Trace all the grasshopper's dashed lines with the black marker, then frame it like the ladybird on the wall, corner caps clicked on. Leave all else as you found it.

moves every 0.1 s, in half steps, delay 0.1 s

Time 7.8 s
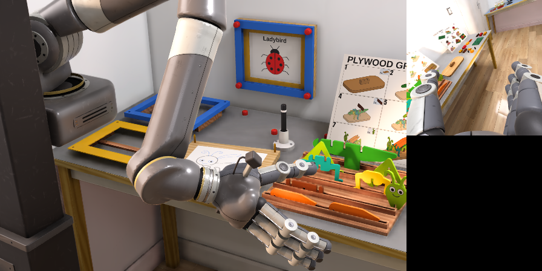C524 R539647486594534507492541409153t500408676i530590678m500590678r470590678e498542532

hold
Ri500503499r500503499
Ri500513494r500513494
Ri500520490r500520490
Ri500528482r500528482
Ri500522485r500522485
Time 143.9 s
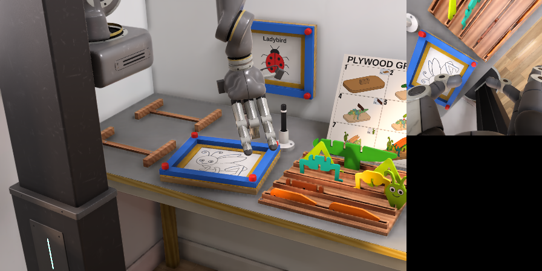C524 R521663609512599501511500401048t500463658i530623659m500534660r470625657e497498623

hold
hold
hold
hold
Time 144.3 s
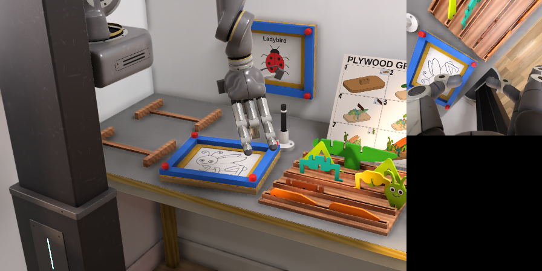C524 R521663609512599501511500401048t500463658i530623659m500534660r470625657e497498623

hold
hold
hold
hold
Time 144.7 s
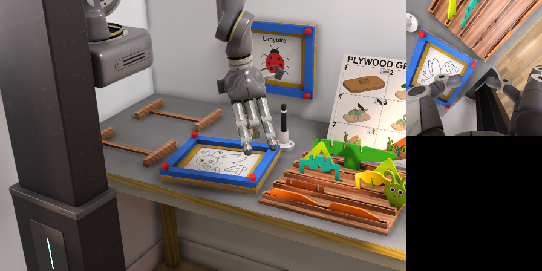C524 R521663609512599501511500401048t500463658i530623659m500534660r470625657e497498622

done
